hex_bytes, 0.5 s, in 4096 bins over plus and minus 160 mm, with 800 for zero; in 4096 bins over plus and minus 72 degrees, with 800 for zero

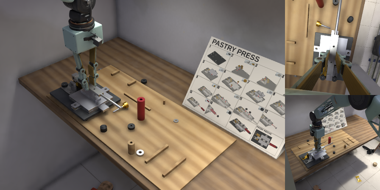R -211 727 1055, 0 100 -1, -72 0 -70, 23. Base. Camera 844, 0 60 80, 100 0 0

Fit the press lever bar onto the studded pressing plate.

80B7FD84D800800800FFF800800800
